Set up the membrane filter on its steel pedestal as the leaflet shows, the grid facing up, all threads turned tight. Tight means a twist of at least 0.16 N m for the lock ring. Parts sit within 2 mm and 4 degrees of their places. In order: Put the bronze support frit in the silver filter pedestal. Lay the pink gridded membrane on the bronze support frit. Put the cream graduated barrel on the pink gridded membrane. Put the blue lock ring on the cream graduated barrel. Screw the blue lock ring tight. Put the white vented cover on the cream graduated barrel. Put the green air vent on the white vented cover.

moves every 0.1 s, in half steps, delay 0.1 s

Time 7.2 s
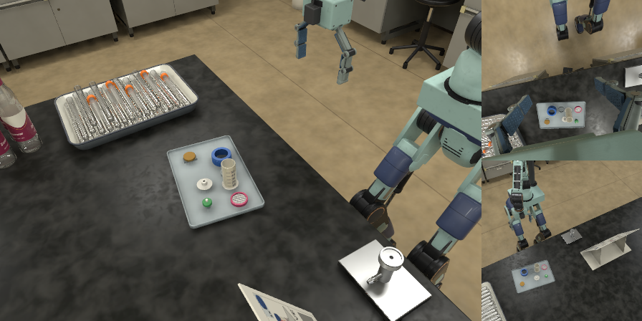C544 R546624454500600500554501416138e629521456

hold
B505500500
B517499500
B532499500
B545498500
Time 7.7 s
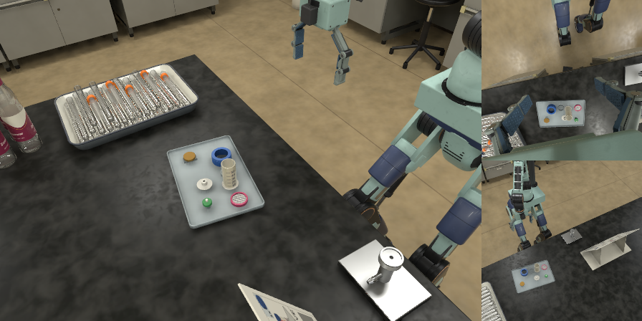C544 R541623451499600500554501416138e623521453

B553498500
B554498499
B550498499
B539498500
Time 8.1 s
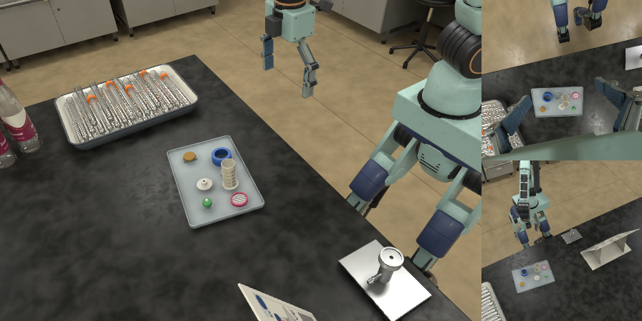C544 R520624439500600500554501416138e603521441

B526499500
B510499500
hold
hold
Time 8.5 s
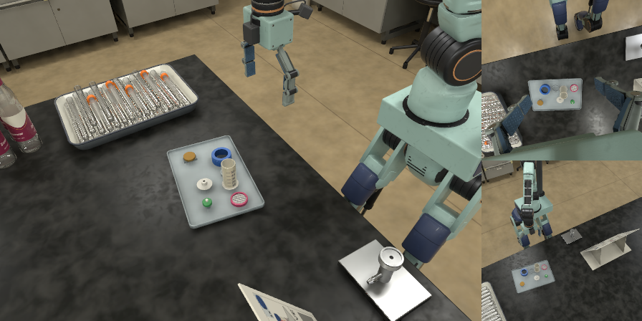C544 R514624436500600500554501416138e597521437

hold
hold
hold
R479518505500490500460
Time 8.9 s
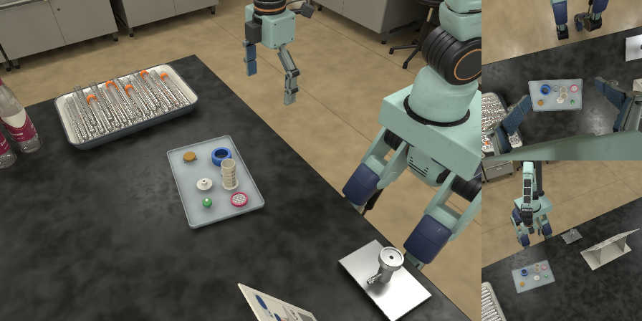C544 R515624436500600500554501416138e597521438

R455538512500482500460
R436556518500478500460
R429564520500478500460
R420570522500478500460
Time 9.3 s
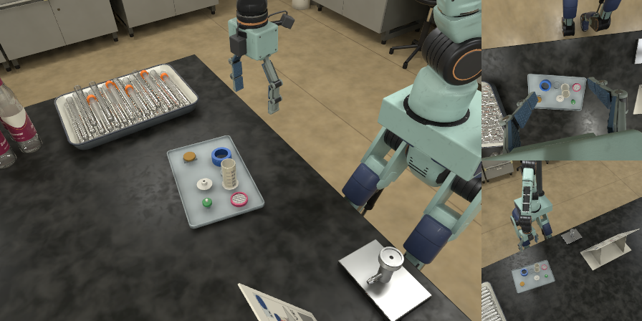C544 R502635439500600500567500426102e581526436

R418570522499478502460
R418570522500478503462
R419570523500478503500
R420570522500478503500
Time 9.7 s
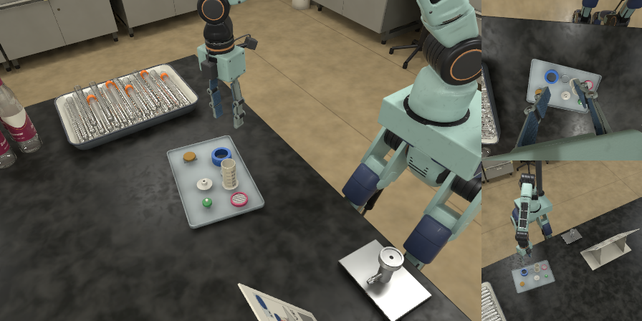C544 R484650444501600500578499438050e561538438

R418572522500478503500
R419572520500478503500
R423572521500478503500
R429570520499478504500
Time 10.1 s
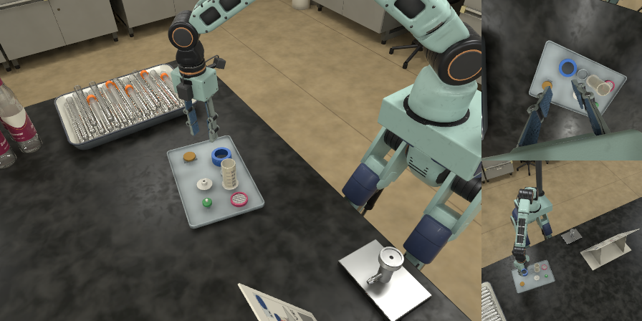C544 R467666448501600500588499452049e544556441

R436568518498478503500
R455556512500482503500
R472542505500486503500
R486520502500492503500
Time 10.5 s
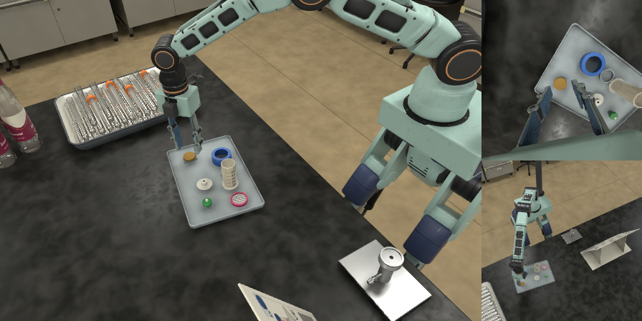C544 R457679451501600500594499465049e535571445

hold
hold
hold
R503512500
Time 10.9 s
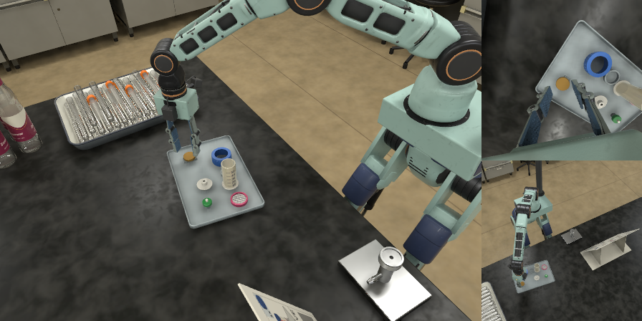C544 R456680451500600500594500466049e535571445

R506524499
R504524501
R503516500
R500510500
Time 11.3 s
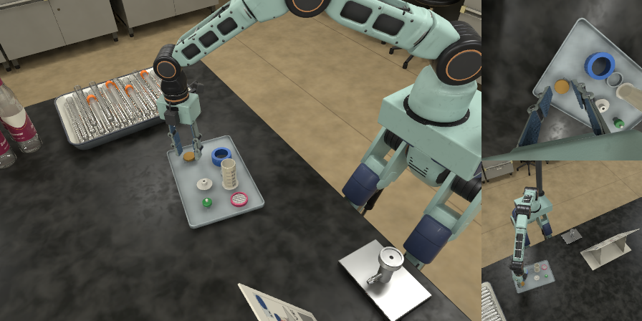C544 R457684451500600500594500466049e535572445

hold
hold
R500500500500500500476
hold
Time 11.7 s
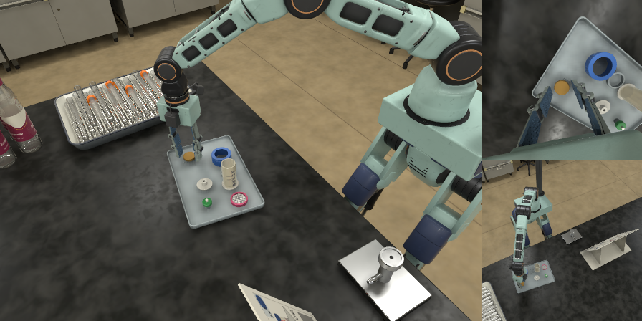C544 R457685451500600500594500466048e534573445

hold
hold
hold
hold
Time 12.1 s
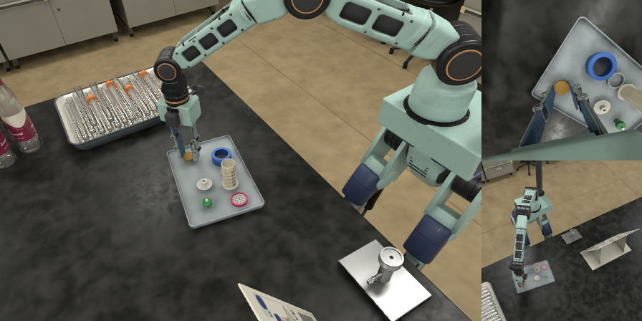C544 R457685451500600500594500466034e534573445

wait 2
R501480498
R505458496
R515434486
R527424475
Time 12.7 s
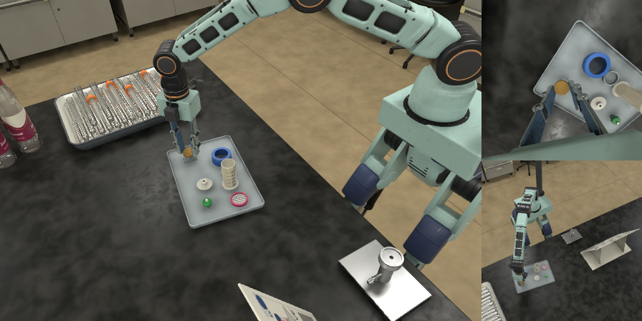C544 R458677450500600500594500466034e537567444

R544426460
R559436446
R567450435
R571466433
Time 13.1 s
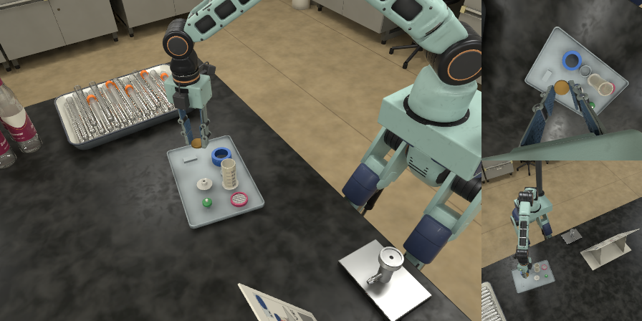C544 R470662439499600500594501466034e548550439

R575478430
R575484430
R577490427
R577494427
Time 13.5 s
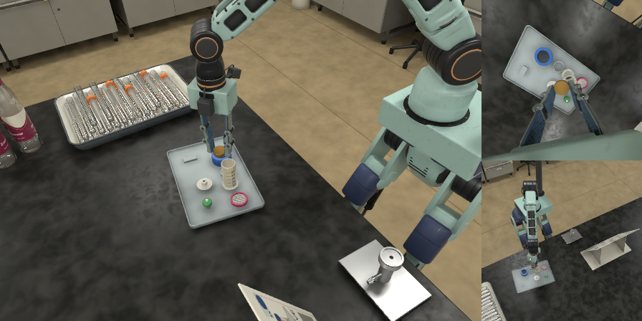C544 R487659423499600500594501466034e560539432

R576494429
R576492429
R575494430
R577494427
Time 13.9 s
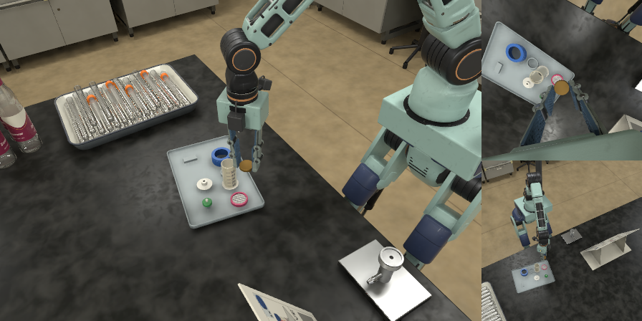C544 R504657408499600500594501466034e571532427

R577494427
R576492429
R577494427
R576494429
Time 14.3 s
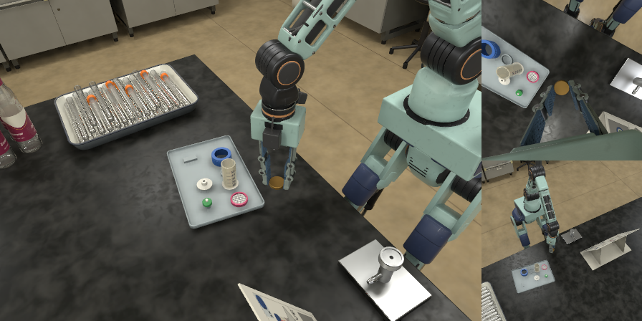C544 R521656391500600500594500466034e581528423

R575494430
R576494429
R575496426
R576498429
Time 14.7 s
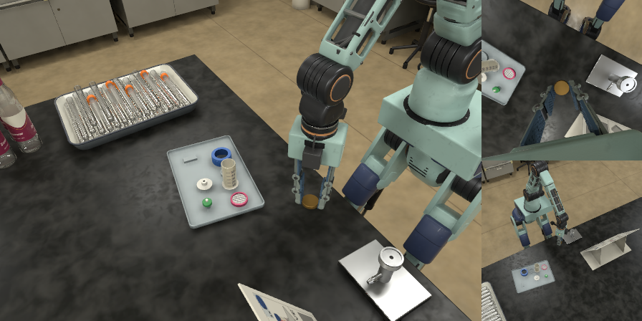C544 R538655376500600500594500466034e588526419

R573500429
R566502436500500500500
R553510450
R537514465
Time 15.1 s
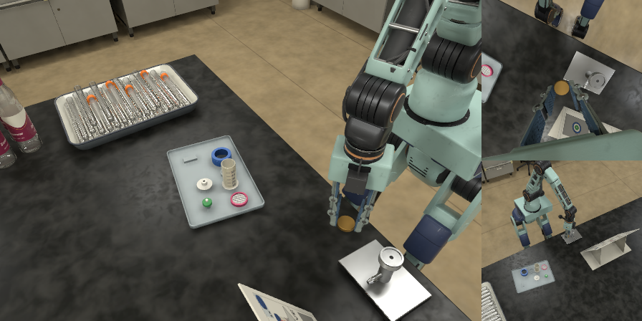C544 R553656362499600500594501466034e592526414

R517510483
hold
hold
hold
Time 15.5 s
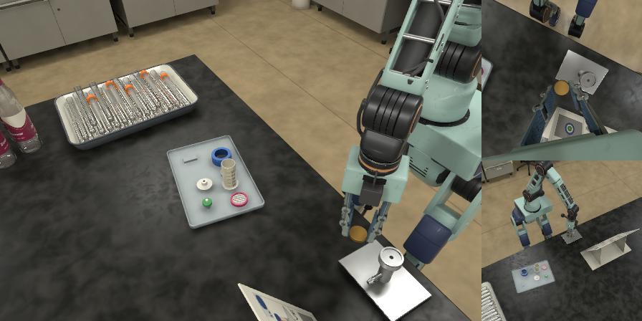C544 R555657360500600500594500466034e592526413

R512498494
R527498487
R540498479
R544498473
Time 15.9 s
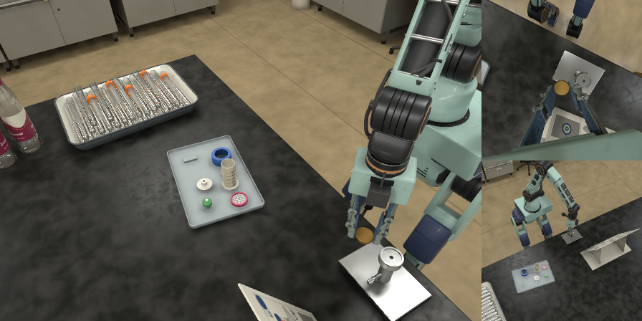C544 R561657357500600500594500466034e594526412

R545500471
R543502474
R533510482
R520518490
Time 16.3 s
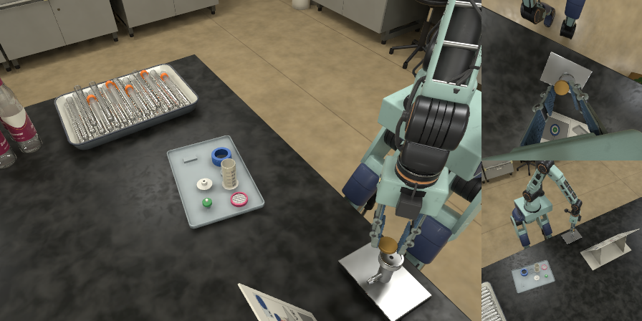C544 R570658352499600500594501466034e597526410

R509518494500500497500
R504514498
R500512500
R500512500
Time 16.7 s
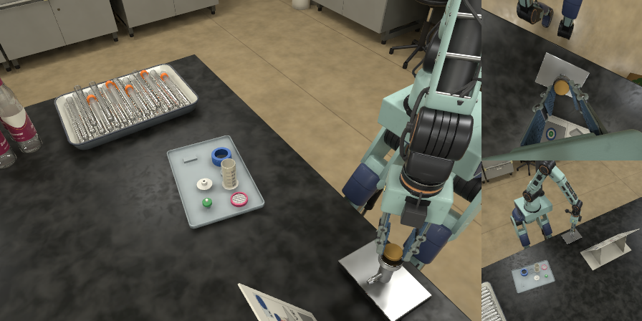C544 R571661351501600500594499466034e595528408

R500508500
R500506500
R500506500
R500506500
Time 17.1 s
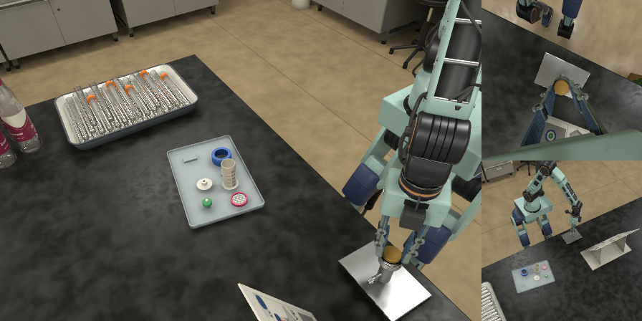C544 R571663351501600500594499466034e594528406

hold
hold
R499502502500500500515
hold
hold
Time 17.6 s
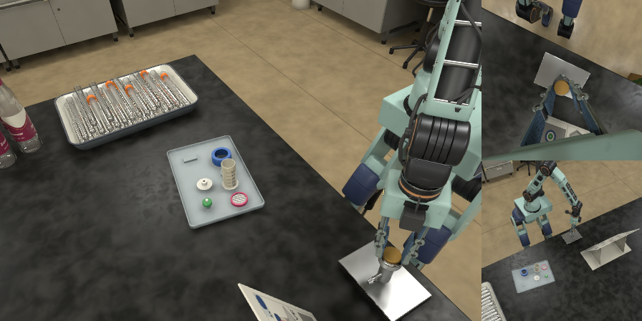C544 R571663351501600500594499466039e594528406

hold
hold
hold
R499480502
R493460507
